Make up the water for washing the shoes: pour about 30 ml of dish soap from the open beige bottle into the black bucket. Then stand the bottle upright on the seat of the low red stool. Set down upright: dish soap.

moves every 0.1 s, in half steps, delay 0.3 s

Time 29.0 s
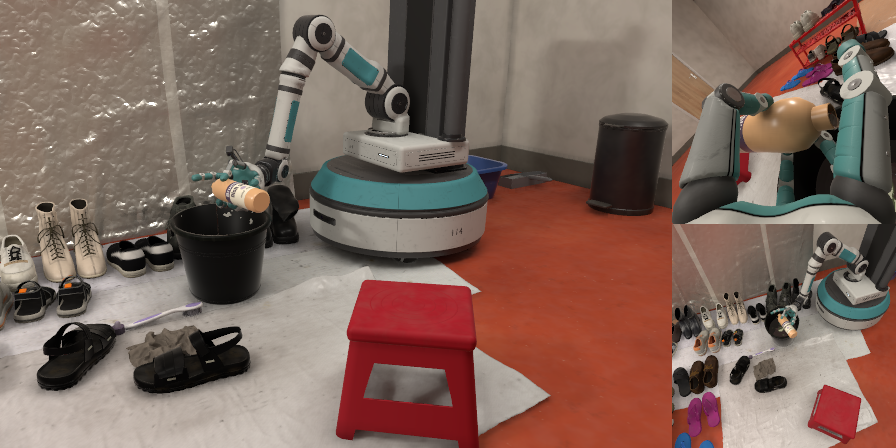C518 R426597617460503409503600502052t500466645i589471645m518527645r484531645l411471645e479502695

R497504501
hold
hold
hold
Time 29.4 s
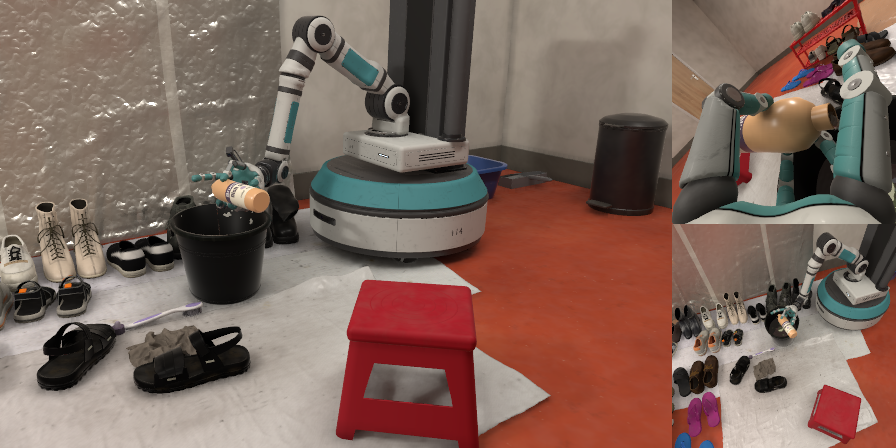C518 R426597617460502409503600501052t500466645i589471645m518527645r484531645l411471645e478502695

hold
hold
hold
hold
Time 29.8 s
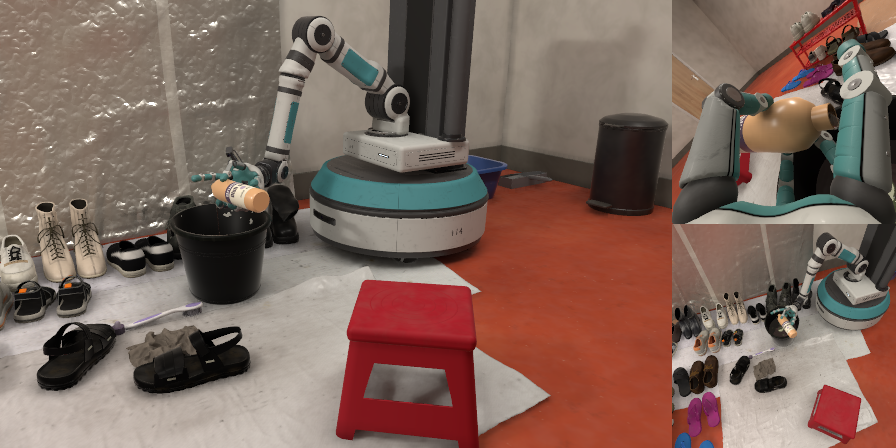C518 R425597617460502409503600501052t500466645i589471645m518527645r484531645l411471645e478503695

hold
hold
hold
hold
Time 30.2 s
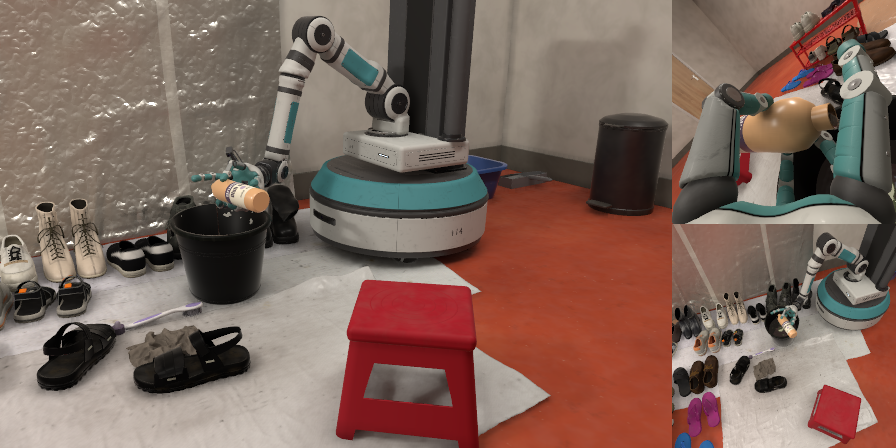C518 R425597617460502409503600501052t500466645i589471645m518527645r484531645l411471645e478503695

hold
hold
hold
hold
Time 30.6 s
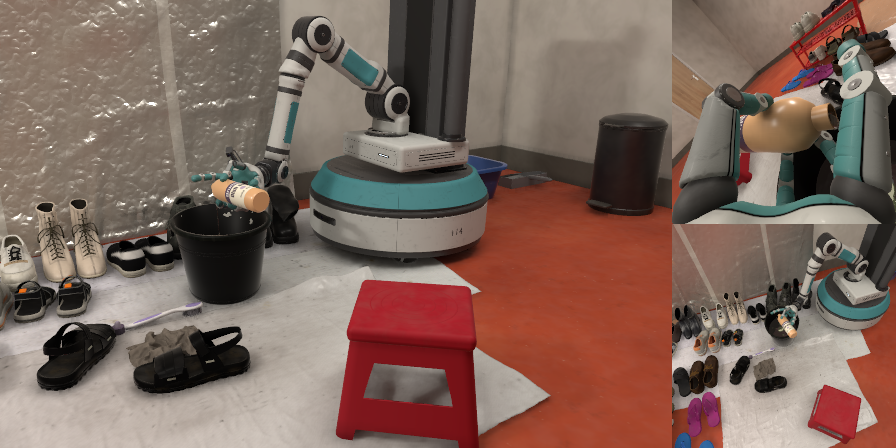C518 R425597617460502409503600501052t500466645i589471645m518527645r484531645l411471645e478503695

hold
hold
hold
hold
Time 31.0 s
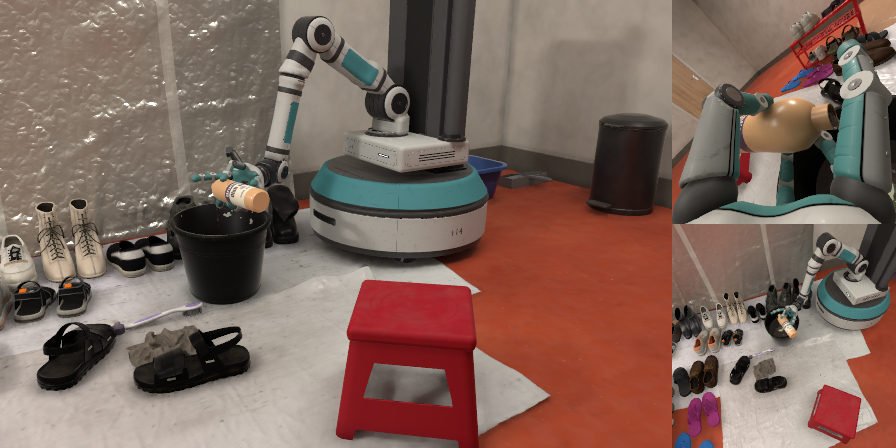C518 R425597617460502409503600501052t500466645i589471645m518527645r484531645l411471645e478503695

R498492499509500509500
R499482502522500519500
R498476504527498523500
R497474503525496522500
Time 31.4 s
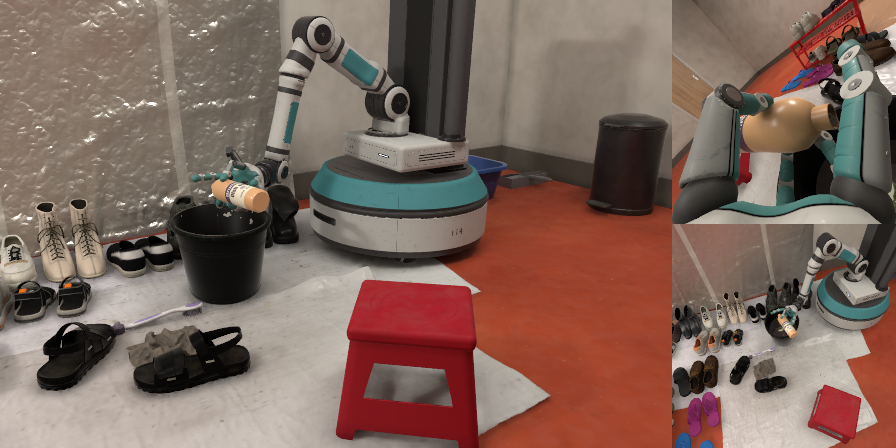C518 R425597617459503409503600502052t500466645i589471645m518528645r484531645l411471645e478503695

R496472505525496522500
R498470505524494524500
R504464495523492523500
R515460480523490523500
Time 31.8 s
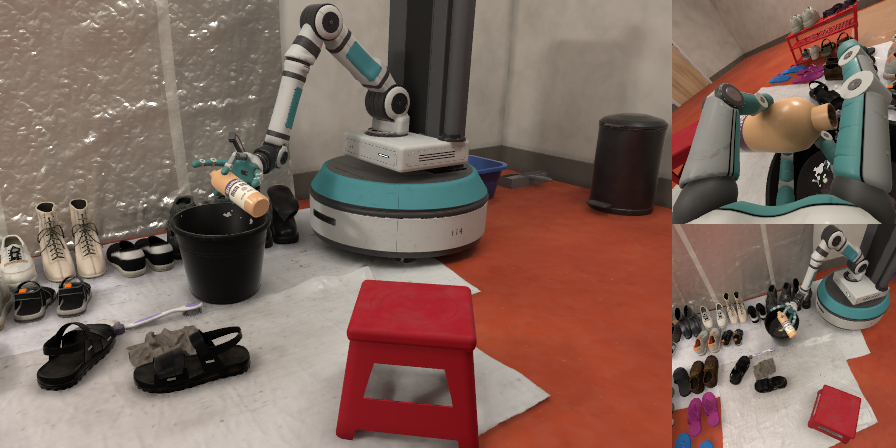C518 R425591618460514409485596521052t500466645i589471645m518528645r484531645l411471645e484494699

R531454464521486522500
R543450451519482522500
R547452442518480523500
R551458439516480523500
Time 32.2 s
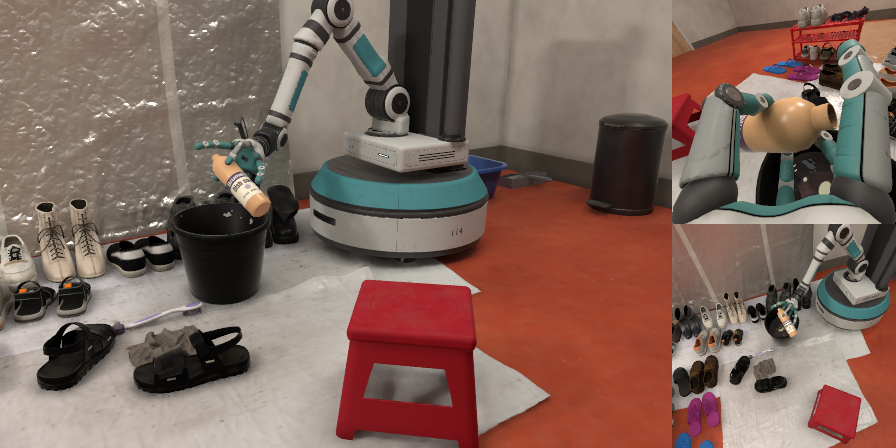C518 R428583615462523410465586537052t500466645i589471645m518527645r484531645l411471645e492486704

R554466438516480523500
R555474435514478524500
R559482432512478523500
R559492430512478523500
